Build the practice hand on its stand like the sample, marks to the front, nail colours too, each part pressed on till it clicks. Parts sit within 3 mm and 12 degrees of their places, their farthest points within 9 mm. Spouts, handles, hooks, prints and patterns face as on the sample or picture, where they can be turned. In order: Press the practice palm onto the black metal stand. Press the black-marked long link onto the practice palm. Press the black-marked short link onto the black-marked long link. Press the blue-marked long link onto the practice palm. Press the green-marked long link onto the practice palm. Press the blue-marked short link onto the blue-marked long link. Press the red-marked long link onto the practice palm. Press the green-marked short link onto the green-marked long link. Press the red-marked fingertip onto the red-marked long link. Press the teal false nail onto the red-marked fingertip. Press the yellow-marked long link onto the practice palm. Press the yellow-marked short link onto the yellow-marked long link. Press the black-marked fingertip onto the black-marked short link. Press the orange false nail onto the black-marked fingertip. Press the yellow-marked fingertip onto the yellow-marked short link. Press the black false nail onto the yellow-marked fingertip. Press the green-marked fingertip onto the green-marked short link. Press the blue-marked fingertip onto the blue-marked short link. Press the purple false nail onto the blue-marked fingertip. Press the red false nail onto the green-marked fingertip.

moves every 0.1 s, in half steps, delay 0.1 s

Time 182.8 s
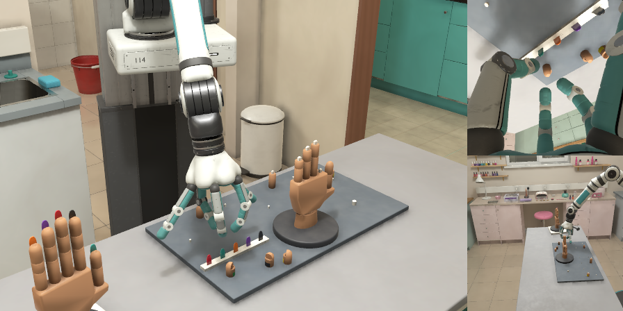C525 R495647483515597481561476425034t500475646i612464630m515520647r486520646l387463629e465512562

hold
R499500502t500502500i501500499m499498500r500499500
R499506502t500505500m497496500r502497500
R499516502m497496500
R498526501t500505500m497496500r502497500
R498534501t500505500m497495500r502496500
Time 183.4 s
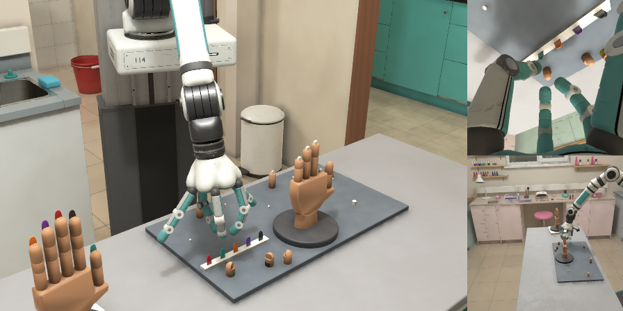C525 R496651483515597481562476425025t500480647i610464632m512517647r488517646l387463629e466514561

R499540502t500505500m497495500r502496500
R499538502t500505500m497495500r503496500
R499530502t500505500m496495499r503496500
R498518501t500505500m496495499r503496500
R496510501t500505500m496495500r503496500
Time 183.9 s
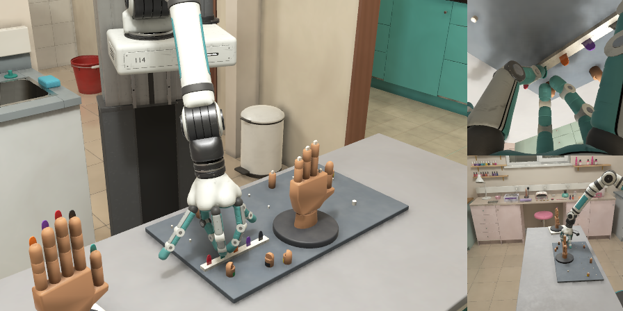C525 R496660483515597481562476425010t500488647i610464632m507510647r491512647l387463629e467520557

R496504501t500505500m497496500r503496500
Rt500505500m496495502r503496500
Rt500505500m496495502r504496500
Rt500500499m498498500r505494501
Rt500502499m497497497r506494501
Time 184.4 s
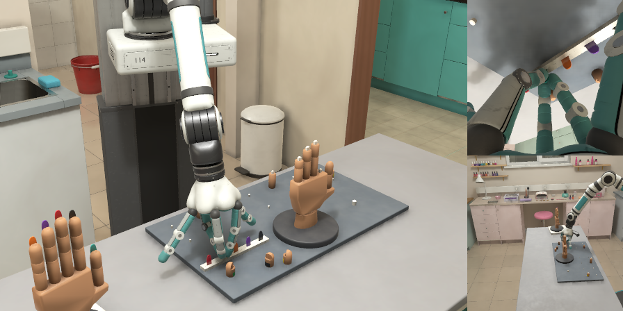C525 R495661483515597481561476425002t500493647i610464632m506507651r493508649l387463629e467521557

Rt500516489i501500499m488485488r510488489l502501502
Rt500529478i498500501m480474478r518479476l504501504
R499496502t500536467i495501504m475468468r522473465l507502506
R499488502t500529475i494502505m478471473r520476473l508502506
R499474502t500523482i495502504m481474478r517480480l506502505
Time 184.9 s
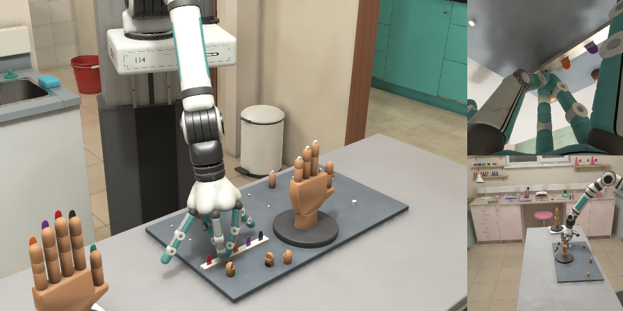C525 R496660483515597481561476425000t500497644i604466637m504506650r493507648l394465635e467520557

R503444512499500498500t500522483i497501502l506502505
R511416524m481473477l506502504
R530396550497500497500t500520484i499500500m481472475r518487484l505502504
R553390577495500495500t500521484m481469473r519484482
R571386590492500494500r519484482l503501502
